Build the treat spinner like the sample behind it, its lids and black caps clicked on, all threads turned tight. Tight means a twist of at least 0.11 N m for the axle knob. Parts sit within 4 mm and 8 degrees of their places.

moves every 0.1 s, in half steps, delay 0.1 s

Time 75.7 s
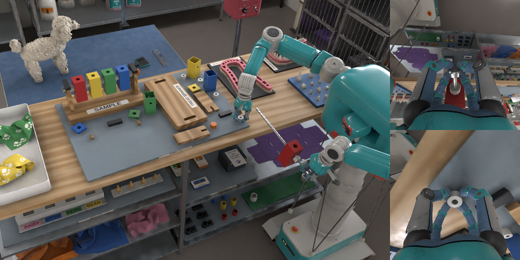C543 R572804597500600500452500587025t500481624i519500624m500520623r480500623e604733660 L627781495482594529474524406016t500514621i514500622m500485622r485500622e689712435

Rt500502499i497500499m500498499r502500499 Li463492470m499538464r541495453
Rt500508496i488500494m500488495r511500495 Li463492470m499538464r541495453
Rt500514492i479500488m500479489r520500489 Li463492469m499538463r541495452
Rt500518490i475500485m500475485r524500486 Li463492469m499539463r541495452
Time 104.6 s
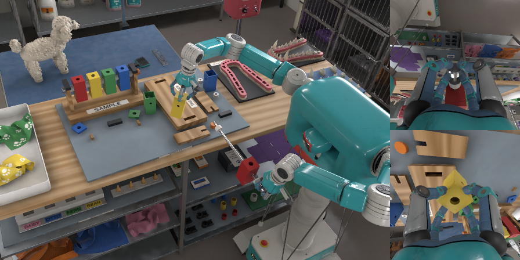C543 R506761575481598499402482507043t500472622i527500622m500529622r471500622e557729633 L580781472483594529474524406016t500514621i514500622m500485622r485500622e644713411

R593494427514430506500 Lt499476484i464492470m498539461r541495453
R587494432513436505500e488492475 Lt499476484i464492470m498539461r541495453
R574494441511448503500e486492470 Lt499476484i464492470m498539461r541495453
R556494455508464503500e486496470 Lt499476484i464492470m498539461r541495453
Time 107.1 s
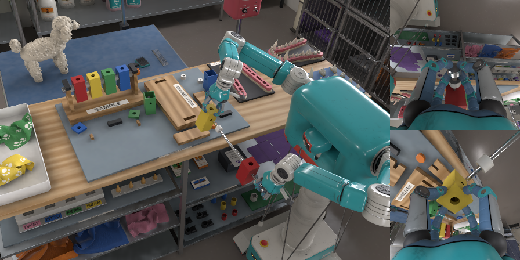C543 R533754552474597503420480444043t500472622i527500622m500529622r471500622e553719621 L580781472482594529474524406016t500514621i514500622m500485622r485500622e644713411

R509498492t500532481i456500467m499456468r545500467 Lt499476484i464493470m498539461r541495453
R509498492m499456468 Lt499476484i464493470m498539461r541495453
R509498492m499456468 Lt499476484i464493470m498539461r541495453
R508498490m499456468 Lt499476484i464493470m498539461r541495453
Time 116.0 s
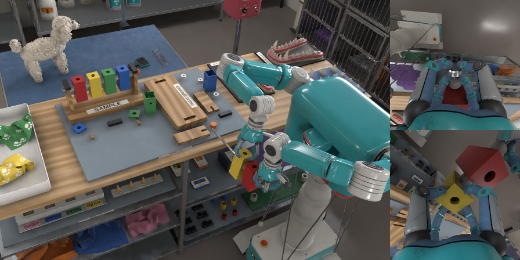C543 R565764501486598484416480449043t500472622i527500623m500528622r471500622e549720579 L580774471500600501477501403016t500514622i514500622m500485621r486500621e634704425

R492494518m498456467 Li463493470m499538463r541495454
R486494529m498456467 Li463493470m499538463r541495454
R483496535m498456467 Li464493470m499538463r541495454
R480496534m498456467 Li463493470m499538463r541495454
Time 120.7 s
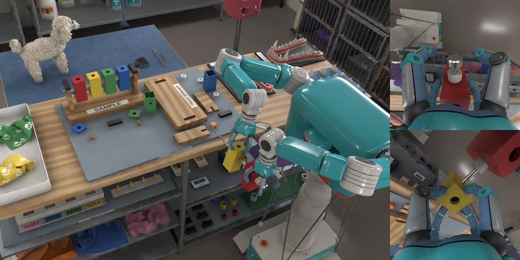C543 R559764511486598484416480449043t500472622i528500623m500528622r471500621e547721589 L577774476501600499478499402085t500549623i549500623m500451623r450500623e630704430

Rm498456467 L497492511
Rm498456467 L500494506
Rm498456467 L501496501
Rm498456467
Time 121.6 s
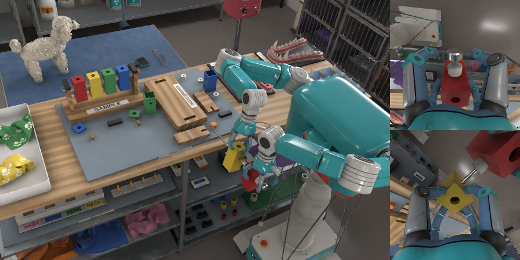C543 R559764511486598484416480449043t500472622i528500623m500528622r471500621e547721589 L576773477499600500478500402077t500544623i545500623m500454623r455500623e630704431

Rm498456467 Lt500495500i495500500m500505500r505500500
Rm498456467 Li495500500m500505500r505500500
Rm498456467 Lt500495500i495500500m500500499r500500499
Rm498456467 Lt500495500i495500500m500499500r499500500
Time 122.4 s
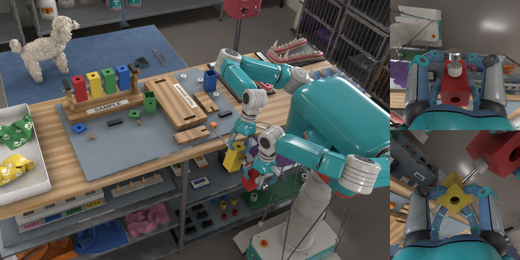C543 R559764511486598484416480449043t500472622i528500623m500528622r471500622e547721589 L576773477499600500478500402064t500533623i534500623m500455623r456500623e630704431

Rm498456467 Lt500495500i494500500
Rm498456467 Lt500495500i494500500
Rm498456467 Lt500495500i494500500
Rm498456467 Lt500495500i494500500
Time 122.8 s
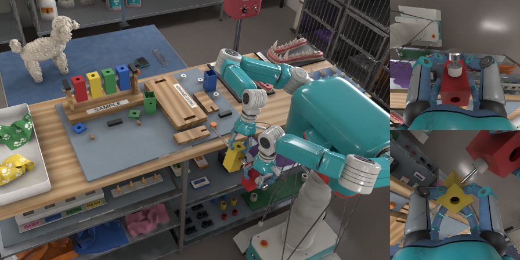C543 R559764511486598484416480449043t500472622i528500623m500528622r471500622e547721589 L576773477499600500478500402058t500527623i527500623m500455623r456500623e630704431

Rm498456467 Lt500495500i494500500
Rm498456467 Lt500495500i494500500
Rm498456467 Lt500495500i494500500
Rm498456467 Lt500495500i494500500
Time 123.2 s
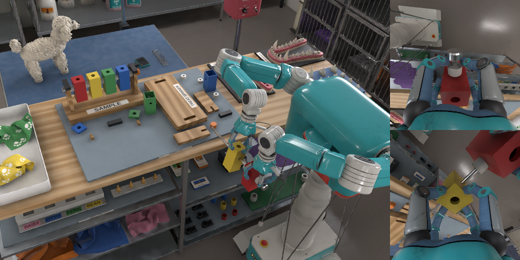C543 R559764511486598484416480449043t500472622i528500623m500528622r471500622e547721589 L576773477499600500478500402052t500521623i520500624m500455623r456500623e630704431

Rm498456467 Lt500495500i494500500
Rm498456467 Lt500495500i494500500
Rm498456467 Lt500495500i494500500
Rm498456467 Lt500495500i493500500
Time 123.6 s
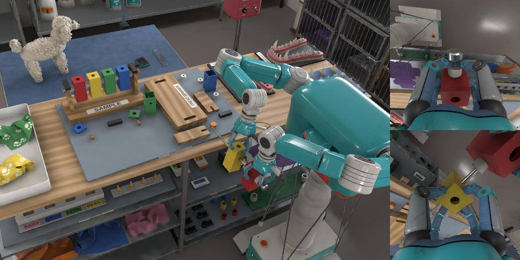C543 R559764511486598484416480449043t500472622i528500623m500528622r471500622e547721589 L576773477499600500478500402046t500515623i514500624m500455623r456500623e630704431

Rm498456467 Lt500495500i498500499
Rm498456467 Lt500491495i484500491m500516498r516500498
Rm498456467 Lt500479484i468500474m500536488r536500488
Rm498456467 Lt500471474i459500458m500550474r549500474
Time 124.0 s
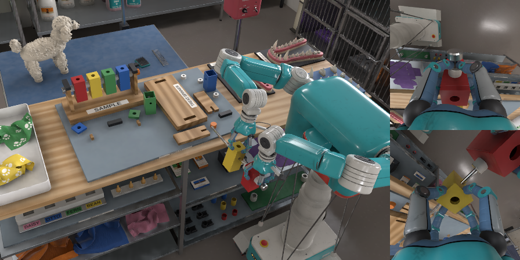C543 R559764511486598484416480449043t500472622i528500623m500528622r471500621e547721589 L576773477499600500478500402039t500511623i511500623m500458623r459500623e630704431

Rm498456467 Lt500471474i459500456m500549473r549500473
Rm498456467 Lt500471475m500548474r547500474
Rm498456467 Lt500472476i460500457
Rm498456467 L501496501
Rm498456467
Rm498456467
Rm498456467
R503496500500500500500m498456467 L503498500503500500500
R504496499501498501500m498456467 L503500500506500503500
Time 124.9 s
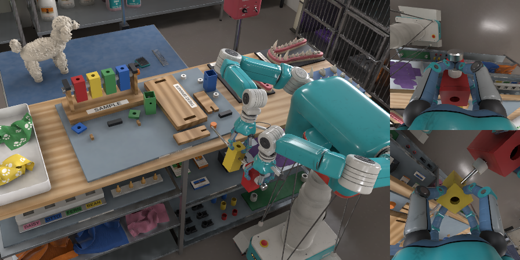C543 R559764511486598484416480449043t500472622i528500623m500528622r471500622e547721589 L576773477499600501478500402037t500511622i511500623m500460623r461500622e630704431

R506496495504498504500m498456467 L503504497508500506500
R506494492508498506500m498456467 L504508496512500508500
R506494492511498506500m498456467 L506510495517498509500i460501457m501547475r547501475
R508496490511498506500m498456467 L506510495518498511500i460501457m501547475r547501475
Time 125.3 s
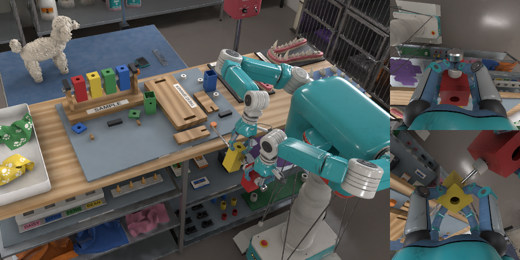C543 R559764509483598489418480447043t500472622i528500623m500528622r471500622e548720584 L576775476495600508478507403037t500511622i511500623m500460623r461500622e633706425

R508498490511500506500m498456467 L506510497516498512500i460501457m501547474r547501474
R506498492510500508500m498456467 L506510497516498512500t501473477i460501457m502547474r547501474
R506498495508498506500m498456467 L503506497514500509500i460501457m502548474r547501474
R503498497506498503500m498456467 L503500497510500505500t501473478i460501457m502548474r547501474
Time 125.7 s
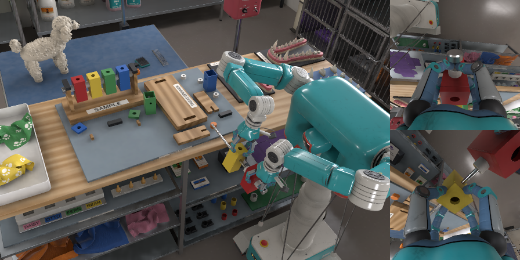C543 R560764507478597497419480445043t500472622i528500623m500528622r471500622e550718578 L577778476488597519478516404037t500510621i511500623m500460623r461500623e637710419

Rm498456467 L503498500506500503500t501473478i460501457m502548474r547501474
Rm498456467 Lt501474479i460501458m502548474r547501474
Rm498456467 Lt501474479i460501458m502548474r547501474
R503498500m498456467 Lt501474479i460501458m502548474r547501474
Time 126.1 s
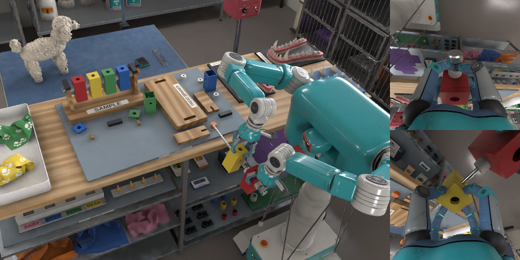C543 R560764507477597499420480444043t500472622i528500623m500528622r471500622e550718577 L577779476487597521478518404036t500510621i510500623m500460623r461500623e637710418

Rm498456467 Lt501474479i460501458m502548474r547502474
Rm498456467 Lt501474479i460501458m502548474r547502474
Rm498456467 Lt501474479i460501458m502548474r547502474
Rm498456467 L501492501t501474479i460501458m502548474r547502474
R501496501501500501500m498456467 Lt501474479i460501458m503548474r547502474
Rm498456467 Lt501474479i460501458m503548473r547502473
Rm498456467 Lt501474480i460501458m503547474r547502474
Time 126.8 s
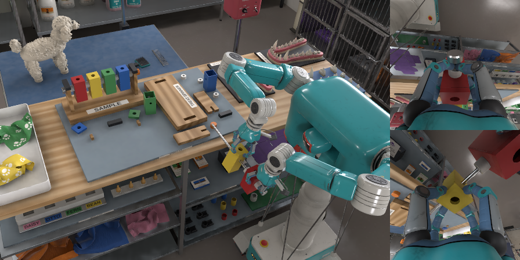C543 R560764507477597499420480444043t500472622i528500623m500528622r471500622e550718577 L577778475487597521478518404036t500510621i510500623m500460623r461500623e637710418

Rm498456467 Lt501474480i460501458m503547474r547502474
Rm498456467 Lt501474480i460501458m503547474r547502474
Rm498456467 L503494500t501474480i460501458m503547474r547502474
Rm498456467 Lt501474480i460501458m503547474r547502474
Rm498456467r544499467 Lt501474480i460501458m503547474r547502474
Rm498456467r544499467 Lt501475480i460501458m503547474r547502474
Rm498456467r544499467 Lt501475480i460501458m503547474r547502474
Rm498456467r544499467 Lt501475480i460501458m503547474r547502474
Rm498456467r544499467 Lt501475480i460501458m503547474r547502474
Rm498456467r544499467 Lt501475481i460501458m503547474r547502474
Ri455499465m498456467r544499467 Lt501475481i460501458m503547474r547502474
Ri455499465m498456467r544499467 Lt501475481i460501458m503547474r547502474
Ri455499465m498456467r544499467 Lt501475481i460501458m503547474r547502474
Rm498456467r544499467 Lt501475481i460501458m503547474r547502474
Ri455499465m498456467r544499467 Lt501475481i460501458m503547474r547502474
Ri455499465m498456467r544499467 Lt501475481i460501458m503547474r547502474
Ri455499465m498456467r544499467 Lt501475481i460501458m503547474r547502474
Ri455499465m498456467r544499467 Lt501475481i460501458m503547474r546502474
Ri455499465m498456467r544499467 Lt501475481i460502458m504547473r546502474
Ri455499465m498456467r544499467 Lt501475481i460502458m504547473r546502474
Ri455499465m498456467r544499467 Lt501475481i460502458m504547473r546502474
Ri455499465m498456467r544499467 Lt501476482i460502459m504547474r546502475
Ri455499465m498456467r544499467 Lt501476482i460502459m504547474r546502475
Ri455499465m498456467r544499467 Lt501476482i460502458m504547474r546502474
Ri455499465m498456467r544499467 Lt501476482i461502458m504547474r546502474
Ri455499465m498456467r544499467 Lt501476482i461502458m504547473r546502474
Ri455499465m498456467r544499467 Lt501476482i461502458m504547473r546502474
Ri455499465m498456467r544499467 Lt501476483i461502459m504547474r546502475
Ri455499465m498456467r544499467 Lt501476483i461502459m504547474r546502475
Ri455499465m498456467r544499467 Lt501476483i461502459m504547474r546502475
Ri455499465m498456467r544499467 Lt501476483i461502459m504547474r546502475
Ri455499465m498456467r544499467 Lt501476483i461502459m504547474r546503475
Ri455499465m498456467r544499467 Lt501476483i461502459m504547474r546503475
Ri455499465m498456467r544499467 Lt501476483i461502459m504547474r546503475
Ri455499465m498456467r544499467 Lt501476483i461502459m504546474r546503475
Ri455499465m498456467r544499467 Lt501476483i461502459m504546474r546503475
Ri455499465m498456467r544499467 Lt501476483i461502459m504546474r546503475
Ri455499465m498456467r544499467 Lt501476483i461502459m504546474r546503475
Ri455499465m498456467r544499467 Lt501477483i461502459m504546474r546503475
Rt500522490i466499481m498467482r533499482 Lt502477483i461502459m504546474r546503475
Rt500506499i491500498m499491498r509500498 Lt502477483i461502459m504546474r546503475
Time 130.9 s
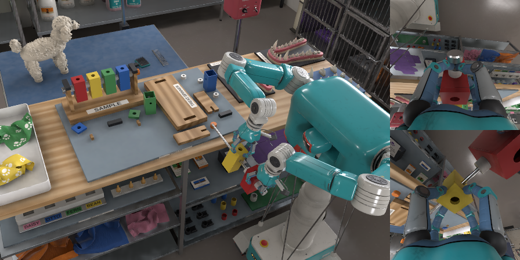C543 R560764507477597499420480444043t500472622i528500623m500528622r471500622e550718577 L577778475487597521478518404036t500510621i510500622m500460623r461500623e637710418

R504496502t500499500i501500500m500501500r499500500 Lt502477483i461502459m504546474r545503475
Rt500498500i502500500m500502500r499500500 Lt502477483i461502459m505546474r545503475
Rt500497500i503500500m500502500r498500500 Lt502477483i461502459m505546474r545503475
Rt500497500i503500500m500502500r498500500 Lt502477484i461502459m505546474r545503475
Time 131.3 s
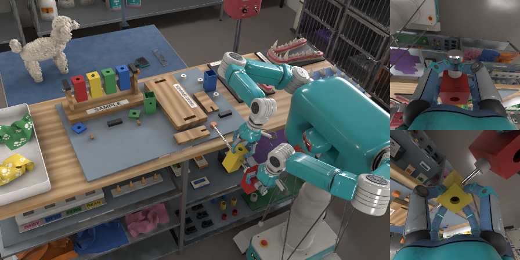C543 R560764507477597499420480444049t500469623i531500623m500532623r468500622e550718577 L577778475487597521478518404036t500510621i510500622m500460623r461500623e637710418

Rm500502500r498500500 Lt502477484i461502459m505546474r545503475
Lt502477484i461502459m505546474r545503475
Lt502477484i461502459m505546474r545503475
Ri503500500m500501500 Lt502477484i461502459m505546474r545503475
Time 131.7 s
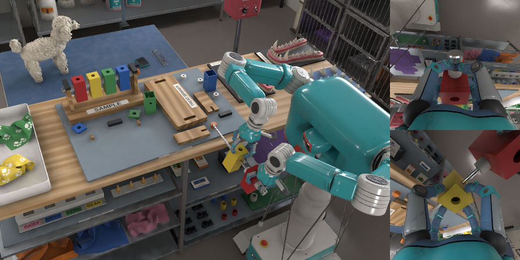C543 R560764507477597499420480444053t500467623i533500623m500533623r467500622e550718577 L577778475487597521478518404036t500510621i510500622m500460623r461500623e637710418

Rt500499500m500501500r499500500 Lt502477484i461502459m505546474r545503475
Rt500498500m500502500r498500500 Lt502477484i461502459m505546474r545503475
R503496500r498500501 Lt502477484i461502459m505546474r545503475
R503490500 Lt502477484i461502459m505546474r545503475
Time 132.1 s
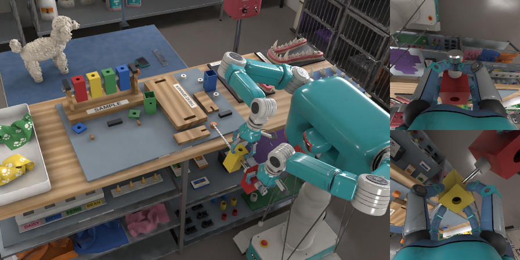C543 R560764507477597499420480444056t500465623i535500624m500535623r465500623e550718577 L577778475487597521478518404036t500510621i510500622m500460623r461500623e637710418

R505480506500502500500 Lt502477484i461502459m505546474r545503475
R506470519497508500500 Lt502477484i461502459m505546474r545503475
R501464537496516498500 Lt502477484i461502459m505546474r545503475
R491464568494526497500 Lt502478484i461502459m505546474r545503475
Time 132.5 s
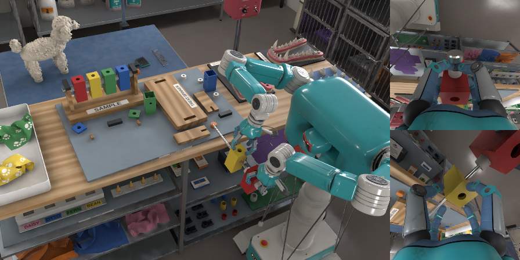C543 R561759511477597499416480449057t500465623i536500624m500535623r464500623e550715580 L577778475487597521478518404036t500510621i510500622m500460623r461500623e637710418

R484470596490538495500 Lt502478484i461502459m505546474r545503475
R477478618489548494500 Lt502478485i461502460m505546474r545503476
R473482630489552494500e515496638 Lt502478485i461502460m505546474r545503476
R471484635492554494500 Lt502478485i461502460m505546474r545503476
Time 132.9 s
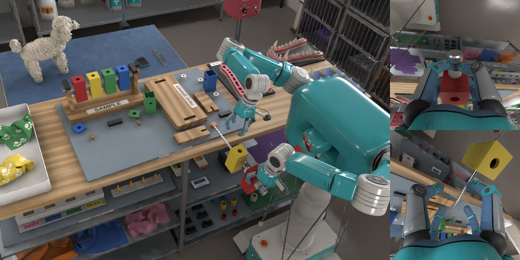C543 R555754535481598498404481481057t500465623i536500624m500535623r464500623e551714606 L577778475487597521478518404036t500510621i510500623m500460623r461500623e637710418

R471482635492556494500 Lt502478485i461502460m505546474r545503476
R471482635492556494500 Lt502478485i461502460m505546474r545503476
R471484635492556494500 Lt502478485i461502460m505546474r544503476
R472488633492556494500 Lt502478485i461502460m505546474r544503476
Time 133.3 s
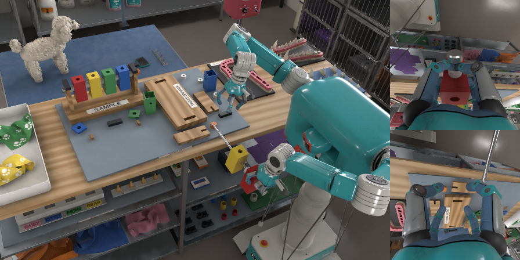C543 R548751564485599499404486524057t500465623i536500624m500535623r464500623e563715635 L577778475487597521478518404036t500510621i510500623m500460623r461500623e637710418

R472488633495554494500 Lt502478485i461502460m505546474r544503476
R471490635495554494500 Lt502478485i461502460m506546474r544503476
R472494633495556494500 Lt502478485i461502460m506546474r544503476
R471496632495556494500 Lt502478485i461502460m506546474r544503476
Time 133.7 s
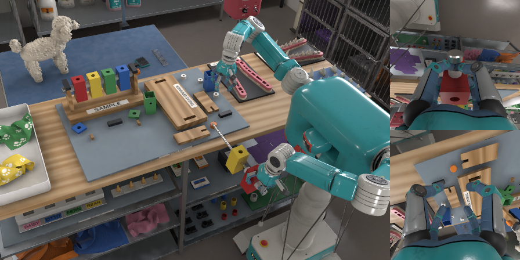C543 R542750593490599499422492562057t500465623i536500624m500535623r464500623e582717655 L577778476487597521478518404036t500510621i510500623m500460623r460500623e637710418

R471498632496556496500 Lt502478485i461502460m506546474r544503476
R471500632496554496500 Lt502478485i461502460m506546474r544503476
R471502632497554494500e548504524 Lt502478485i461502460m506545474r544504476
R471502632497556494500e533506516 Lt502478485i461503460m506545474r544504476
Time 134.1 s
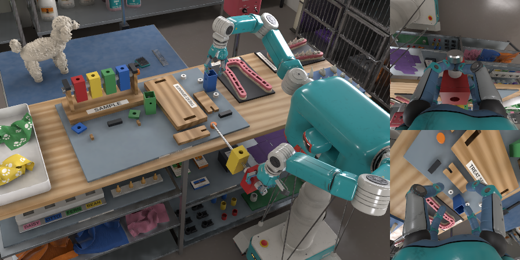C543 R535750622494600499454498589057t500465623i536500624m500535623r464500623e596718662 L577778475487597521478518404036t500510621i510500623m500460623r460500623e637710418

R470504633499556496500 Lt502478485i461503460m506545474r544504476
R472504633500556494500 Lt502478485i461503460m506545474r544504476
R473506628500554494500 Lt502478485i461503460m506545474r544504476
R475516618499550496500 Lt502478485i461503460m506545474r544504476
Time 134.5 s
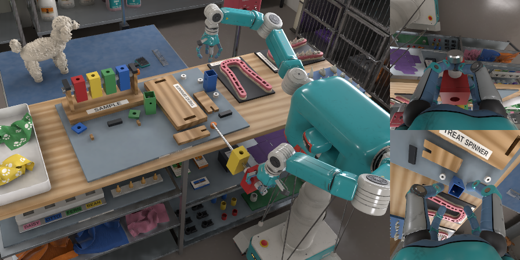C543 R528752651498600499494501600057t500465623i536500624m500535623r464500623e599718663 L577778475487597521478518404036t500510621i510500623m500460623r460500623e637710418

R478534601500542497500 Lt502478485i461503460m506545474r544504475
R484558571501530499500 Lt502478485i461503460m506545474r544504475
R489580542501518499500 Lt502478485i461503460m506545474r544504476
R496600517 Lt502478485i461503460m506545474r544504476
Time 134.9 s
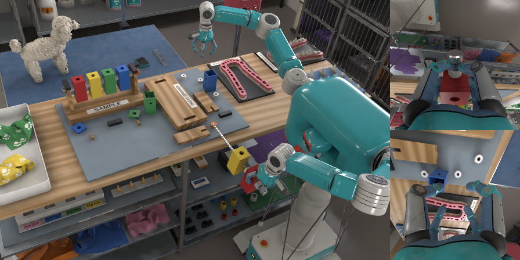C543 R524764668501600499519501598057t500465623i536500624m500535623r464500623e597718663 L577778476487597521478518404036t500510621i510500622m500460623r460500622e637710418

R501606504 Lt502478485i461503460m506545474r544504475
R503594500 Lt502478485i461503460m506545474r544504475
R501574501 Lt502478485i461503460m507545474r544504475
R500546500 Lt502478486i461503461m507545475r544504476
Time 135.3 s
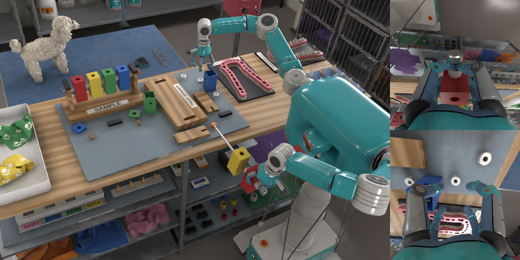C543 R524786668501600499519501598057t500465623i536500624m500535623r464500623e596719663 L577778475487597521478518404036t500510621i510500622m500460623r460500622e637710418

R503522500 Lt502478486i461503461m507545475r544504476
R503506500 Lt502478485i461503460m507545474r544504475
Lt502478485i461503461m507545475r544504476
Lt502478485i461503461m507545475r544504476
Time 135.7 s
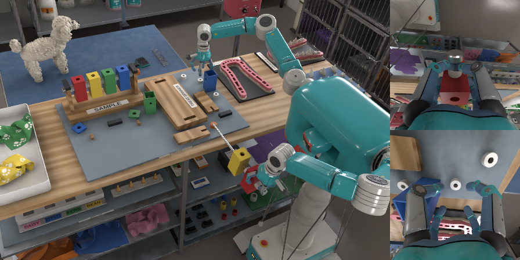C543 R524789668501600499519501598057t500465623i536500624m500535623r464500623e595719663 L577778475487597521478518404036t500510621i510500623m500460623r460500622e637710418

Lt502478485i461503461m507545475r544504476
Lt502478485i461503461m507545475r544504476
Lt502478485i461503461m507545475r544504476
Lt502478485i461503461m507545475r544504476
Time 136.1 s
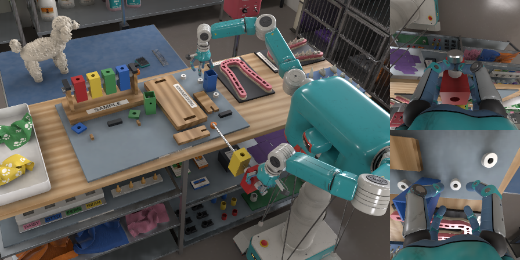C543 R524789668500600499519501598057t500465623i536500624m500535623r464500623e595719663 L577778475487597521478518404036t500510621i510500623m500460623r460500623e637710418

Lt502478485i461503461m507545475r544504476
Lt502478485i461503461m507545475r544504476
Lt502478485i461503461m507545475r544504476
Lt502478485i461503461m507545475r544504476
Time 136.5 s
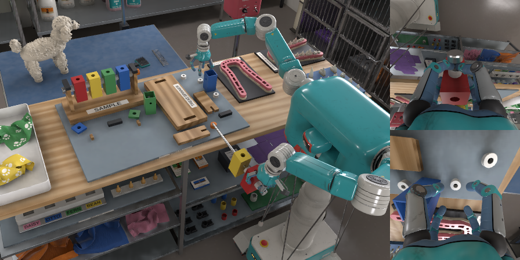C543 R524789668500600499519501598057t500465623i536500624m500535623r464500623e595719663 L577778475487597521478518404036t500510621i510500623m500460623r460500623e637710418

Lt502478485i461503461m507545475r544504476
Lt502478485i461503461m507545475r544504476
Lt502478485i461503461m507545475r544504476
Lt502478485i461503461m507545474r544504476
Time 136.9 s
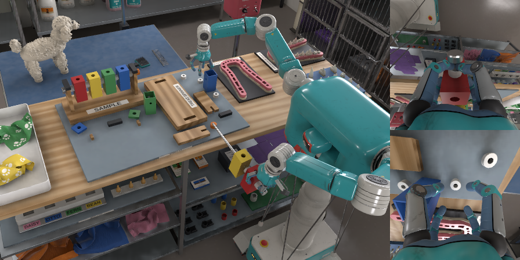C543 R524789668500600499519501598057t500465623i536500624m500535623r464500623e595719663 L577778475487597521478518404036t500510621i510500623m500460623r460500623e637710418

Lt502478485i461503461m508545474r544504476
Lt502478485i461503461m508545475r544504476
Lt502478485i461503461m508544475r544504476
Lt502478485i461503462m508544475r544504476
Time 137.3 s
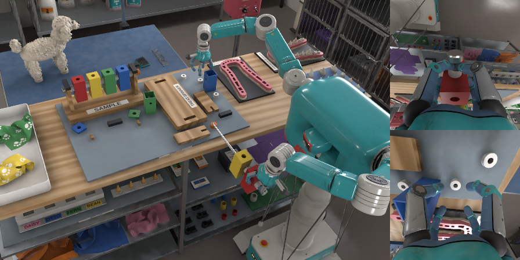C543 R524789668500600499519501598057t500465623i536500624m500535623r464500623e595719663 L577778475487597521478518404036t500510621i510500623m500460623r460500623e637710418

Lt502478485i461503462m508544475r543504476
Lt502478485i461503462m508544475r543505476
Rt500502501i497500500m500498501r503500500 Lt502478485i461503461m508544475r543505476
Rt500504501i494500500m500496501r505500500 Lt502478485i461503461m508544475r543505476
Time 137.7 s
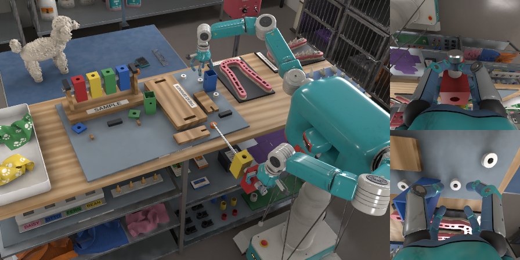C543 R524789668500600499519501598057t500465623i535500624m500535623r465500623e595719663 L577778475487597521478518404036t500510621i510500623m500460623r460500622e637710418

Rt500505500r505500500 Lt502478485i461503462m508544475r543505476
Rt500506500i494500500m500495500r505500500 Lt502478485i461503462m508544475r543505476
Rt500505500i495500500m500494500r505500500 Lt502478485i461503462m508544475r543505476
Rt500504499i493500498m500493498r506500498 Lt502478485i461503462m508544475r543505476
